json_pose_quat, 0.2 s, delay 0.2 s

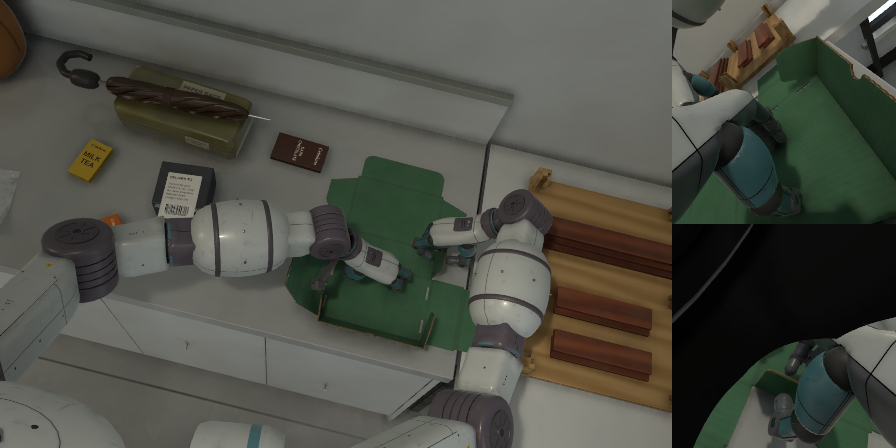R 593 -547 36, -10 3 -99, 20 98 1, 17, tips 24 31 133, 26 82 135, 9 55 93. L 531 -397 23, 13 -2 -99, 9 100 -1, 71, tips 21 -14 153, 29 -106 154, 6 -105 154. Base. Camera 31 -229 1342, 43 -5 -90, 7 -99 9
{"right": {"position": [0.593, -0.547, 0.036], "rotation": [0.053, -0.100, -0.994, -0.012], "gripper": 0.017, "thumb": [0.024, 0.031, 0.133], "index": [0.026, 0.082, 0.135], "middle": [0.009, 0.055, 0.093]}, "left": {"position": [0.531, -0.397, 0.023], "rotation": [0.066, 0.046, 0.997, -0.008], "gripper": 0.071, "thumb": [0.021, -0.014, 0.153], "index": [0.029, -0.106, 0.154], "middle": [0.006, -0.105, 0.154]}, "base": [0.000, 0.000, 0.000]}

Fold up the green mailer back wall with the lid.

{"right": {"position": [0.594, -0.552, 0.032], "rotation": [0.058, -0.098, -0.994, -0.004], "gripper": 0.012, "thumb": [0.024, 0.035, 0.133], "index": [0.026, 0.079, 0.135], "middle": [0.009, 0.055, 0.091]}, "left": {"position": [0.532, -0.393, 0.007], "rotation": [0.065, 0.049, 0.997, -0.004], "gripper": 0.073, "thumb": [0.022, -0.011, 0.153], "index": [0.030, -0.105, 0.154]}}
